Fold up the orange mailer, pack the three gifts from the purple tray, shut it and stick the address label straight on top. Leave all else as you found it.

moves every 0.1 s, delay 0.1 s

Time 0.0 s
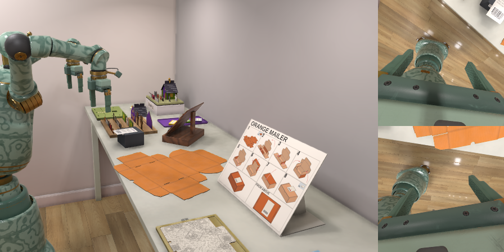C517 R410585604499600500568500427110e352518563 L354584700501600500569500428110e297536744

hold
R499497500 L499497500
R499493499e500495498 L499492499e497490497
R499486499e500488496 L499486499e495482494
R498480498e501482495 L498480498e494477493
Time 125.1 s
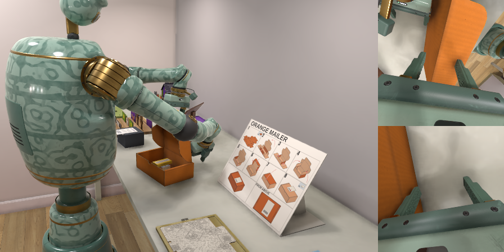C517 R510650617471588537579500562090e499580532 L486603612487598489423483439062e426554642

L489526491503500497500e489523500
L489519491507500493490
L488514491509500490500
L488513491509500489490
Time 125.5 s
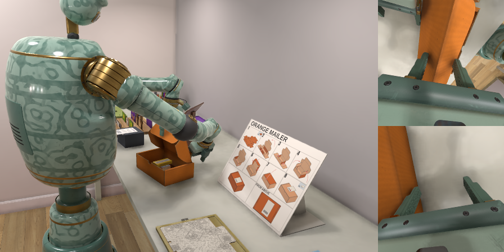C517 R510650617471588537579500562089e499580533 L480613608493600495422491438053e421562644

L490513492509500488500
L492512493509500489497
L493512494509500489500
L493511495509500489500
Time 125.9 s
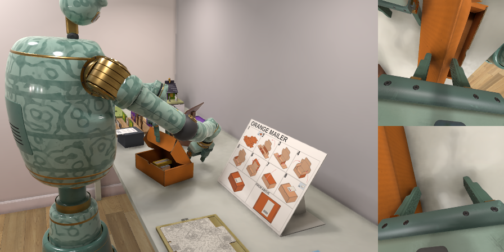C517 R509650617471588537578500562090e499580533 L476617605511599508422514438041e415567646

L493515494511500487500
L491519493514500484500
L491521493515500483500
L493521494514500483500
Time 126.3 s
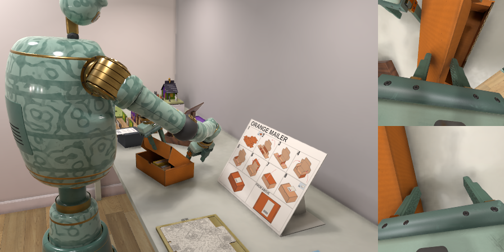C517 R510650617471588537579500562089e499580533 L473624602532591525429541443041e411574646

L494518495511500486500
L495515496507500491504
L495512496501500499500
L496508497494500508500
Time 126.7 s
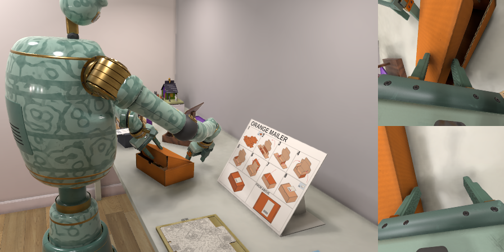C517 R510650617471588537578500562089e499580533 L470631600548580537438560450045e407582642

L496505497490500513500
L497503498489500514500
L497505498488500515500
L496506497486500517505
